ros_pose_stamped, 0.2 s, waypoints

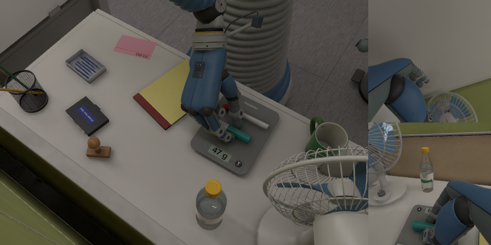R 657 -239 44, 35 40 -85, 71 -70 -3, 7, tips 26 51 198, 29 95 200, 11 72 102, -19 69 91. L 725 69 289, 63 -77 4, -76 -61 23, 154, tips 27 17 196, 37 -167 199, 7 -168 200, -22 -169 194. Camera 1070 -413 826, -50 6 -86, 17 99 -3
right_pose: {position: {x: 0.6568, y: -0.2385, z: 0.0439}, orientation: {x: -0.889, y: -0.365, z: -0.249, w: 0.120}}
right_gripper: {position: 0.0071}
right_thumb: {thumb_x: 0.0264, thumb_y: 0.0507, thumb_z: 0.1982}
right_index: {index_x: 0.0291, index_y: 0.0954, index_z: 0.2003}
right_middle: {middle_x: 0.0113, middle_y: 0.0720, middle_z: 0.1021}
right_ring: {ring_x: -0.0186, ring_y: 0.0691, ring_z: 0.0905}
left_pose: {position: {x: 0.7253, y: 0.0685, z: 0.2887}, orientation: {x: 0.656, y: -0.222, z: 0.613, w: 0.381}}
left_gripper: {position: 0.1536}
left_thumb: {thumb_x: 0.0265, thumb_y: 0.0173, thumb_z: 0.1964}
left_index: {index_x: 0.0371, index_y: -0.1670, index_z: 0.1985}
left_middle: {middle_x: 0.0070, middle_y: -0.1676, middle_z: 0.1996}
left_ring: {ring_x: -0.0220, ring_y: -0.1686, ring_z: 0.1936}

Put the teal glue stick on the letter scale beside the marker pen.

right_pose: {position: {x: 0.6567, y: -0.2384, z: 0.0436}, orientation: {x: -0.889, y: -0.365, z: -0.249, w: 0.120}}
right_gripper: {position: 0.0000}
right_thumb: {thumb_x: 0.0273, thumb_y: 0.0565, thumb_z: 0.1969}
right_index: {index_x: 0.0301, index_y: 0.0913, index_z: 0.1993}
right_middle: {middle_x: 0.0113, middle_y: 0.0721, middle_z: 0.1018}
right_ring: {ring_x: -0.0185, ring_y: 0.0682, ring_z: 0.0903}
left_pose: {position: {x: 0.7252, y: 0.0685, z: 0.2886}, orientation: {x: 0.655, y: -0.221, z: 0.613, w: 0.381}}
left_thumb: {thumb_x: 0.0264, thumb_y: 0.0173, thumb_z: 0.1964}
left_ring: {ring_x: -0.0221, ring_y: -0.1686, ring_z: 0.1936}
